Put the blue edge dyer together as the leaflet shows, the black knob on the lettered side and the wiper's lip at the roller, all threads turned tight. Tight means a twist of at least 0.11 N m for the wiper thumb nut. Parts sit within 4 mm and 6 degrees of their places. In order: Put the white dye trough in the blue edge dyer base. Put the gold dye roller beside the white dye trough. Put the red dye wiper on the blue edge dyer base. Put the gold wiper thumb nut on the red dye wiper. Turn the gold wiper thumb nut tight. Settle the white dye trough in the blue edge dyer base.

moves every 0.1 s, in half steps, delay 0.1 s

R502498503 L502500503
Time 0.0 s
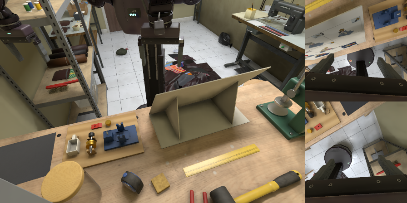C545 R377579393500600500401500515110e376490468 L504577372500600500401500515110e567494411

B500501504
B501504514
L506498501 B503509527
R509496499 B504514539
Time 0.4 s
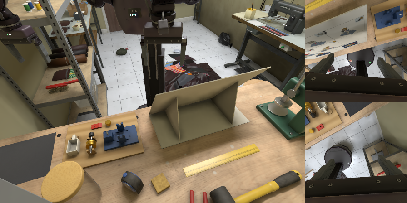C545 R382579388501600500401501511110e379490462 L510577372501600500401501511110e572494413

B505517550
B505520560
B505522567
B506524571
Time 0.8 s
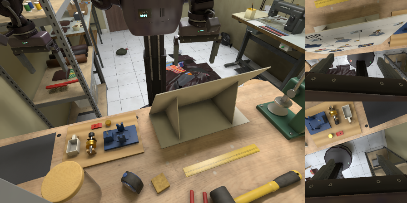C545 R412579367500600500400500493110e394490440 L541577374500600500400500493110e594495426

B506524573
B505524572
B505523569
B506522564
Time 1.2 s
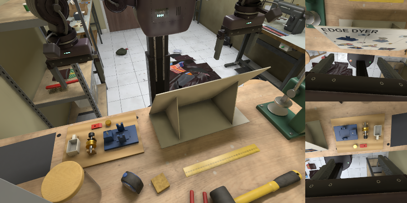C545 R451579349500600500404500471110e418490417 L575577385500600500404500471110e616494447

B505519557
B504515547
B503511535
B502508522
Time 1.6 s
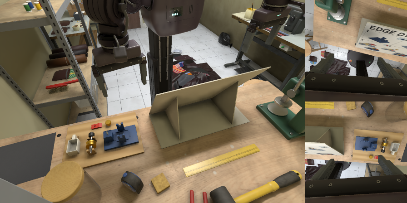C545 R480578343500600500410500457110e437490404 L598577396500600500410500457110e627494464

B501504510
hold
hold
hold
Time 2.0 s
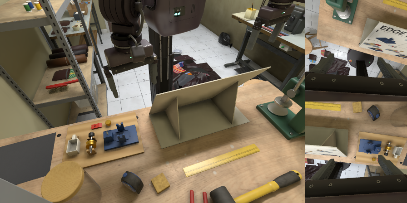C545 R483579342500600500411500455110e439490403 L600577398500600500411500455110e629494466

hold
hold
hold
hold
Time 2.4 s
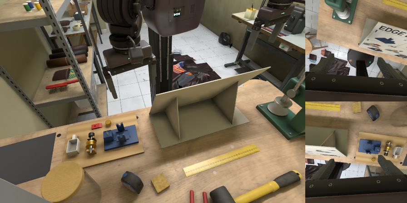C545 R483579342500600500411500455110e439490403 L599577397500600500411500455110e629494466

hold
hold
R485500503500502500460
R466506503500502500460
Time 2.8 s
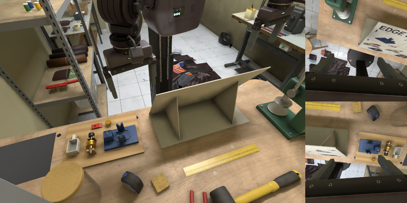C545 R482579342500600500410500456110e439491403 L599577397500600500411500455110e629494466

R436530504500504500460
R407558504500508500500
R385580504500512500460
R375596503498512501460
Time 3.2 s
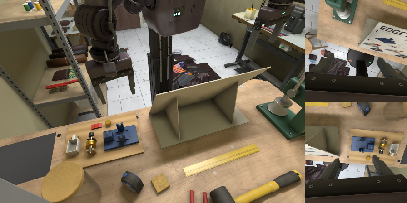C545 R466588342501600500408501460076e431496405 L600577398500600500411500455110e629494466

R374602504498512501467e453554509
R375602506498512501500e464550507
R374600504498512501500e472550501
R374600504499512503500
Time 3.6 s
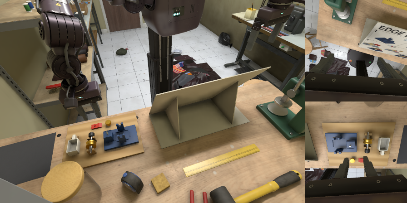C545 R434614342501600500405501470036e418511408 L599577397500600500411500455110e629495466

R382596503499510503500
R395588504498510501500
R424564505498508501500
R453538505
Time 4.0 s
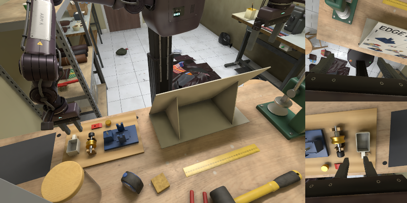C545 R412634342501600501403501477036e415523406 L599577397500600500411500455110e629495466

R479514504
hold
hold
hold
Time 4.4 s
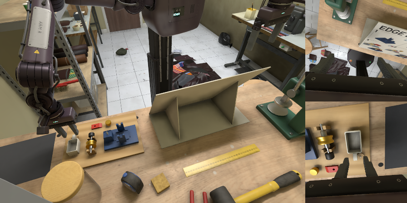C545 R409636343500600500403500477036e415524406 L599577398500600500411500455110e629495466

hold
hold
R501496504
R503494508
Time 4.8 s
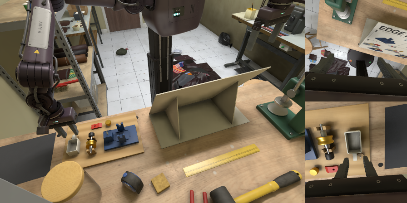C545 R409636342500600500403500477036e415524406 L599577397500600500411500455110e629495466

hold
hold
hold
hold
R502506503
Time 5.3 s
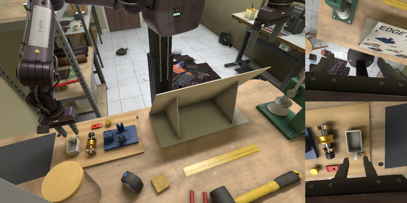C545 R410636343500600500403500477036e415524406 L599577398500600500411500455110e629495466

R504518502
R503526505500502500500
R501526504
R499518506
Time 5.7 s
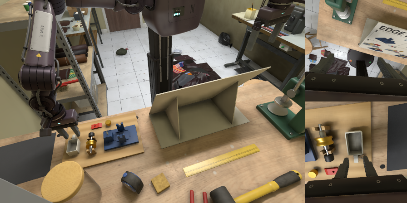C545 R410640342500600500403500478036e414529405 L599577397500600500411500455110e629495466

R499508506
R502502506
hold
hold
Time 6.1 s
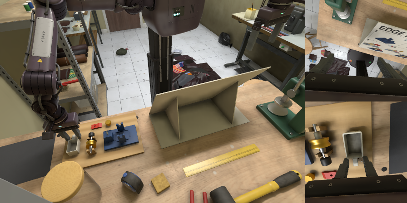C545 R410643342500600500403500478036e414531405 L599577397500600500411500455110e629495466

hold
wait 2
R502494506
hold
hold
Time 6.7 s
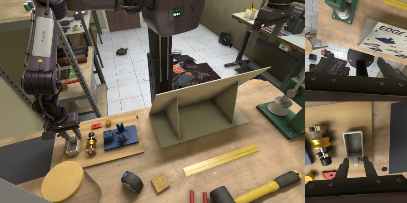C545 R410643342500600500403500478036e414531405 L599577397500600500411500455110e629495466

hold
R502496506498500501464
hold
R500496507
hold
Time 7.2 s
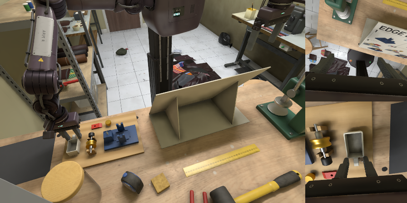C545 R410643342500600500403500478036e414530405 L599577397500600500411500455110e629495466

hold
hold
hold
hold
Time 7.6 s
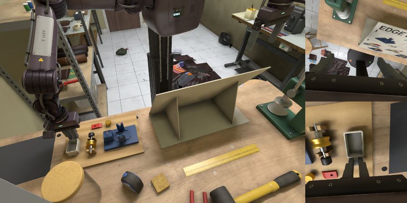C545 R410643343500600500403500478011e414530405 L599577397500600500411500455110e629495466

R502490506
R502476506500498500500
R505452504500490500500
R511424505500476500500
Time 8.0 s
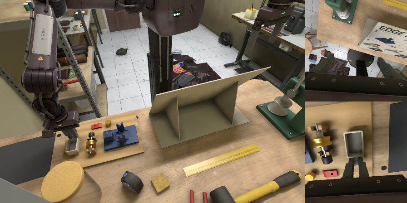C545 R410640343500600500403500476011e414525406 L599577397500600500411500455110e629495466

R522406507500458500500e522418507
R532400508500436500500
R539410508500418500500
R540426507502408499500
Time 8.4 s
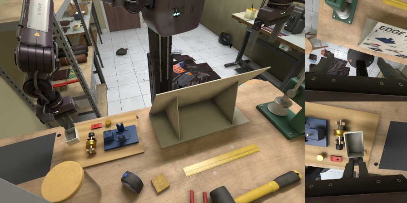C545 R414622343500600499415500447011e418511408 L599577398500600500411500455110e629494466

R542450506502404499500
R544476505500402500500e538458489
R545492506500400500500e539466484
R545496506500402500500e539472484
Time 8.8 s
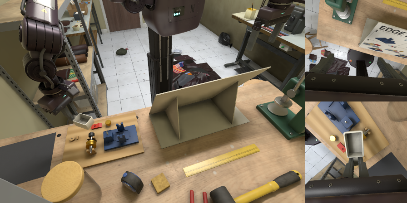C545 R424611344500600500473500404011e426498409 L599577397500600500411500455110e629494466

R547498505499402498500e539476484
R545498506499400498500e531482485
R545496506499400498500e513494491
R544496505500402500500e504502492
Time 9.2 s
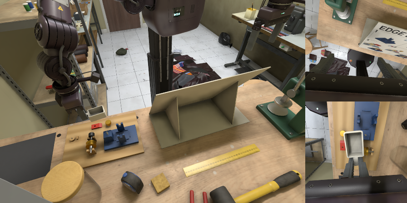C545 R435611345500600500556500417011e434492406 L599577397500600500411500455110e629494466

R543498507500402500500e502506492
R544498505500402500500e500506493
R545498506499402498500e501508490
R545498506500402500500e505506489
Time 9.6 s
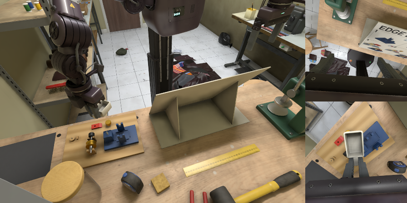C545 R445611345500600500598500478011e434492405 L599577397500600500411500455110e629494466

R545498506500400500500e508504487
R545498506500400500500e507506486
R544498505499402498500e505508485
R544498505500402500500e506508484
